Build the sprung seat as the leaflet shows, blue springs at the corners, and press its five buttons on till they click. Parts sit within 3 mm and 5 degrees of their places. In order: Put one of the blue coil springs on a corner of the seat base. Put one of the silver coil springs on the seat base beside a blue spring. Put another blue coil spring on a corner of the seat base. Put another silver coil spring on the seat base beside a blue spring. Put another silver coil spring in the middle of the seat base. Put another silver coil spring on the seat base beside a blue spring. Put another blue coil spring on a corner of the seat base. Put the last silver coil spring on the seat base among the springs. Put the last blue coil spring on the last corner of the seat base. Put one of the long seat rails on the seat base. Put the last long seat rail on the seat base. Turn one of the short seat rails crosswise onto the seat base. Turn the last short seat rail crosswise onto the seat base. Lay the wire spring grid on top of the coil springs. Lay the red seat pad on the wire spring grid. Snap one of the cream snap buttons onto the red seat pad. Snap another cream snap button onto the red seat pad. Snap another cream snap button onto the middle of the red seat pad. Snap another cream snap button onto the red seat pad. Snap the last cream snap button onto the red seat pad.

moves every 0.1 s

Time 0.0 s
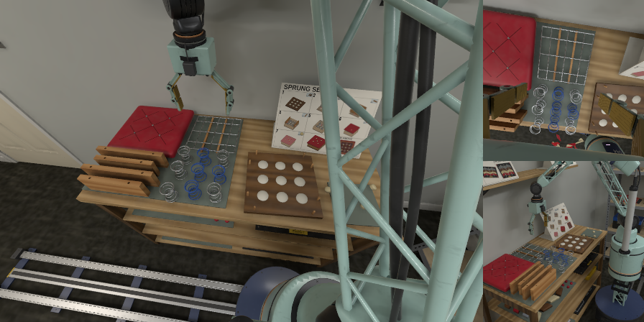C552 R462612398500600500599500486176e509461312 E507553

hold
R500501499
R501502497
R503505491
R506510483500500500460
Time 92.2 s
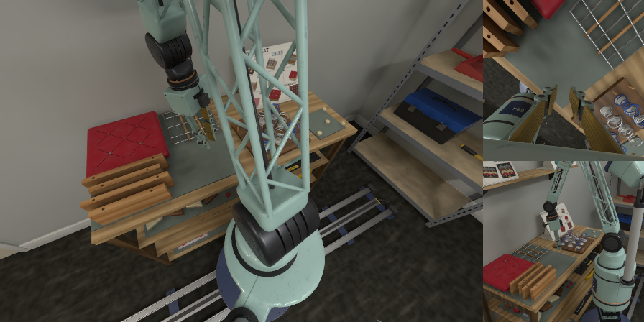C554 R465635375515599495544497590034e480447332 E442554

R447500483499484505500
R447500484498484506500
R447499484498484506500
R446499484498484506500
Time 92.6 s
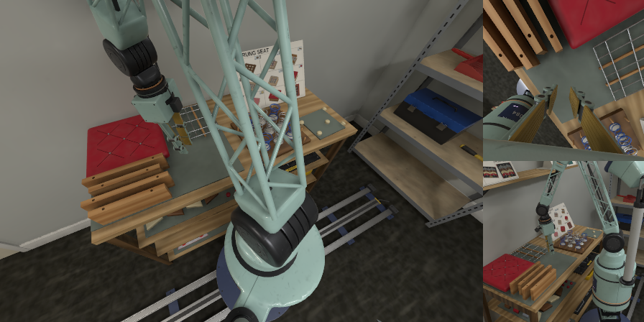C554 R439635368512599500518498598034e470448327 E442554

R446499484498483506500
R447500484498484506500
R447500483498484505500
R447499484498484505500
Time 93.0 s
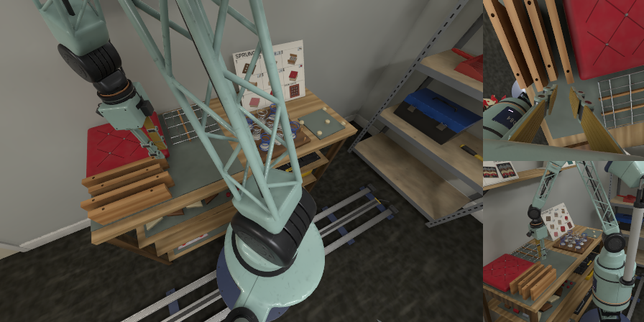C554 R417634361508600501494499600034e461450323 E442554

R447499483498483505500
R447499484498483505500
R448501484498484505500
R454503486498486505500
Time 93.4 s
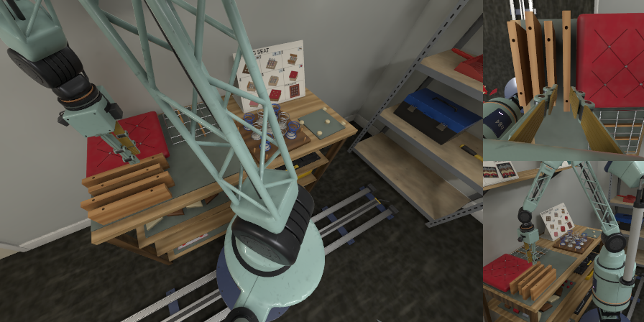C554 R394634355504600502469499595034e451453319 E442554

R462506489498489505500
R475509493498493504500
R488511496498496503500
R495510498
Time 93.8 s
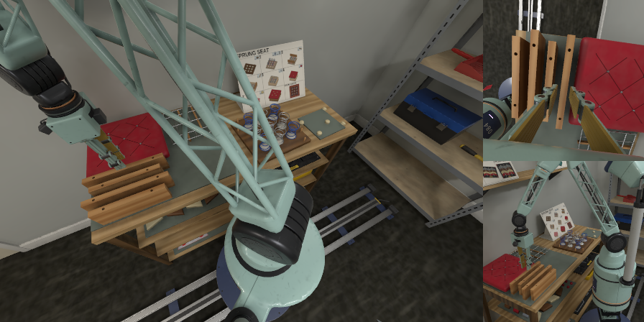C554 R383636352502600501459500591034e443457319 E442554

R499505499
hold
R500501500
hold
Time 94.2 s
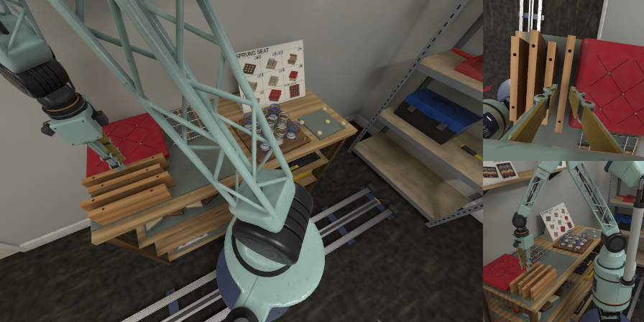C554 R382638351500600500458500591034e443457320 E442554

hold
R500502501
R500505501
R500512501500499500500
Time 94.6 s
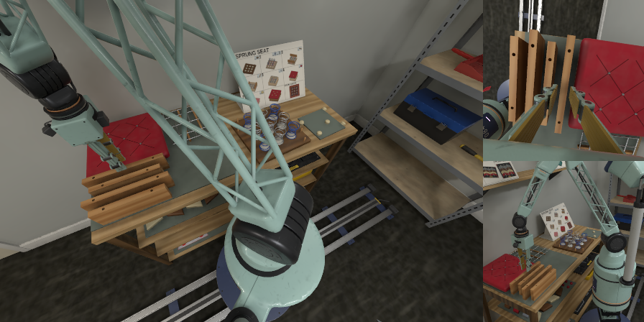C554 R382639351500600500458500591034e442458321 E442554

R500518501
R500521501
R500520501
R500514500
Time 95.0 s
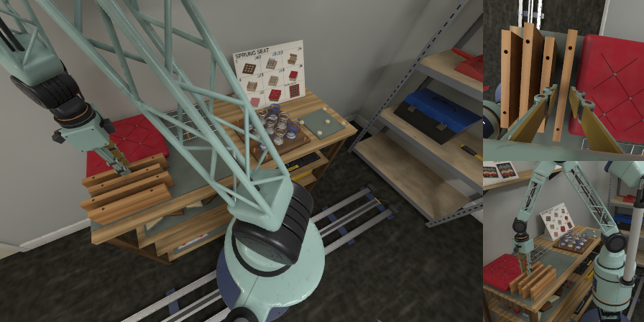C554 R382647352500600500457500590034e436462324 E442554

R499507500
R500502499
hold
hold
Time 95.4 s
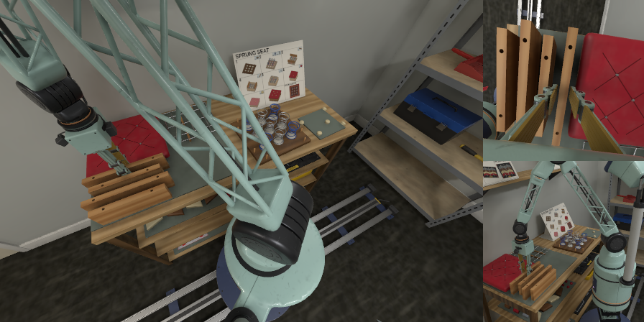C554 R382650352500600500457500590034e435463325 E442554

R501500500500500500476
hold
hold
hold
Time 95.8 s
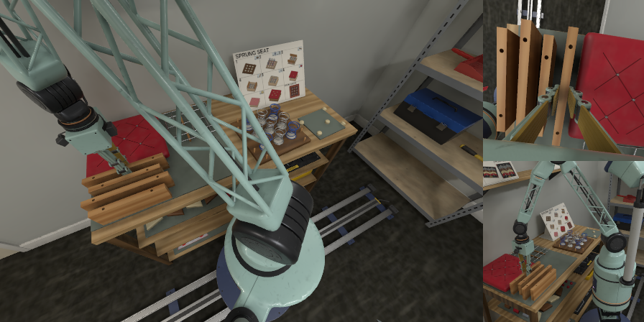C554 R382650352500600500457500590021e435463325 E442554

hold
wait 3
R500498500
R500494500
R500485500
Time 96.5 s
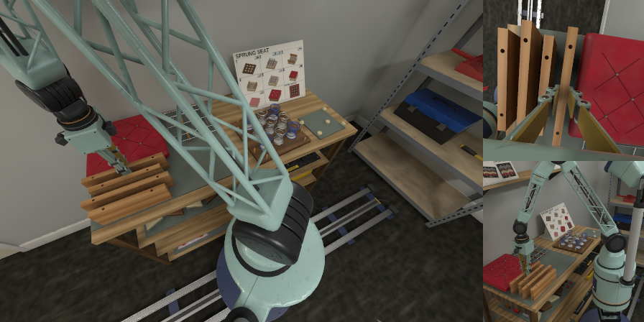C554 R383648352500600500457500590021e435462324 E442554

R501475501
R505466504
R511463508
R520469515
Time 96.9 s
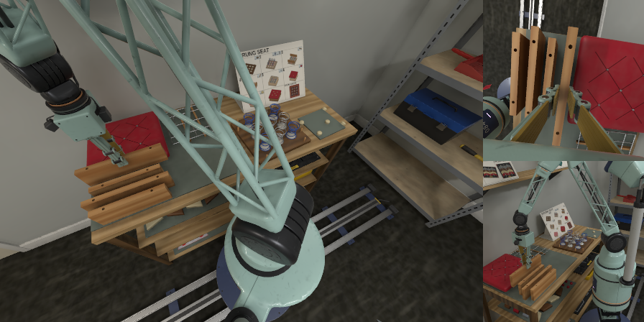C554 R386634354499600500457500590021e446456321 E442554

R529479522
R537488528
R543492531
R545495533501499499500
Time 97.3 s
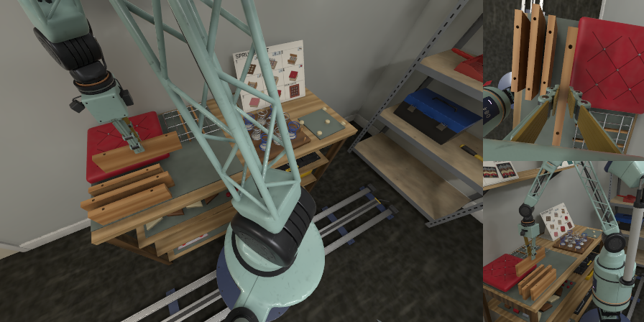C554 R402630366498600499457500590021e459451323 E442554

R545495533
R545496533
R545496533
R545496533
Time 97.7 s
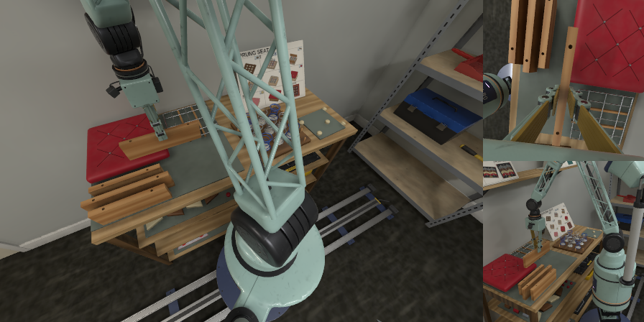C554 R422628380497600498456500590021e470449329 E442554

R545496533
R546496533502499497500
R546495533
R545495533
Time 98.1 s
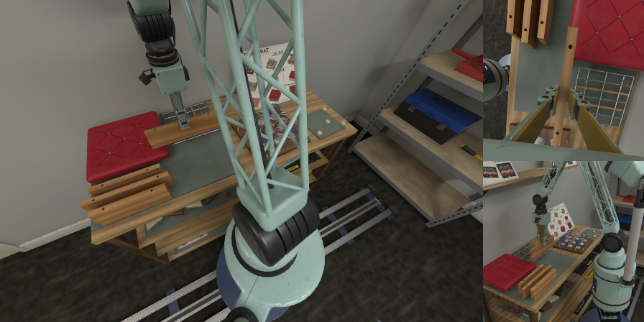C554 R441626394498600499455500589021e480448334 E442554

R545495534
R545496533
R546496533
R545496533502499498500
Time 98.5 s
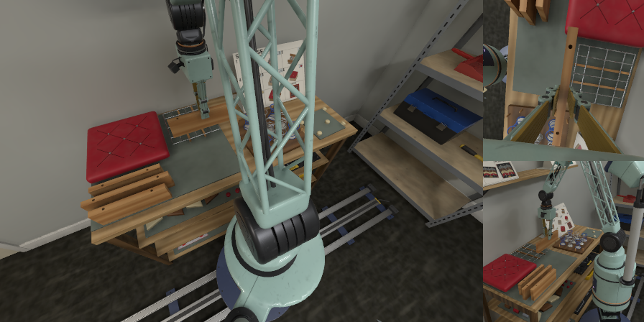C554 R461625408498600499455500589021e490448340 E442554

R545495534
R545495533
R545496533501500497500
R545496534
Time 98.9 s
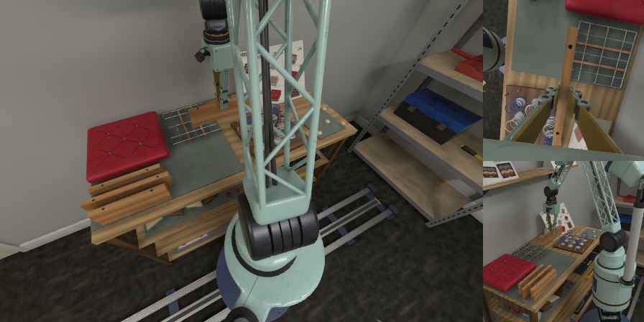C554 R480623421498600499454500589021e498449346 E442554

R546496534
R546496533501499498500
R545496534
R544496534
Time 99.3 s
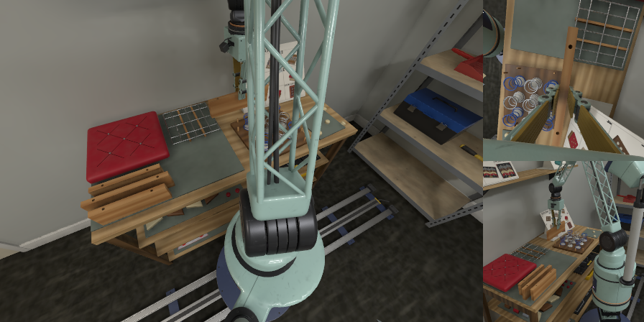C554 R499621435498600498453500588021e507452353 E442554

R544497533
R540504530
R534512525502499498500
R523522517
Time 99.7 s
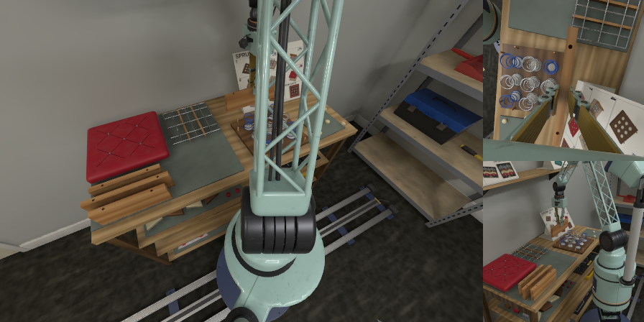C554 R514623446498600498453501588021e515456362 E442554

R514530511
R506532506
R502527502
R500517500
